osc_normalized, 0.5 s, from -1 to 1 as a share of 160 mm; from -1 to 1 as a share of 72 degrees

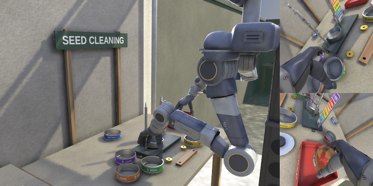R 451 -404 83, 1 0 -100, 58 81 1, 96, tips 15 -10 124, 22 106 124, 4 102 126, -13 98 122, -27 95 107. L 352 159 86, 0 0 -100, -86 51 0, 96, tips 15 18 119, 21 -112 120, 4 -113 122, -12 -113 118, -28 -109 99. Base. Camera -150 999 561, 55 -81 -21, -83 -56 0

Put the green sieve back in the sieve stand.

[-0.001, 0.001, -0.249, 0.007, 0.000, 0.000, -0.75, 0.000, 0.000, 0.000, 0.000, 0.000, 0.000, 0.000, 0.000, 0.000, 0.000, 0.000, 0.000, 0.000, 0.000, 0.000, -0.011, -0.003, -0.282, 0.000, 0.000, 0.000, -1.00, 0.000, -0.007, 0.007, 0.000, 0.009, 0.010, 0.000, 0.013, 0.010, 0.000, 0.012, 0.006, 0.002, 0.027, 0.022, 0.000, 0.000, 0.000]
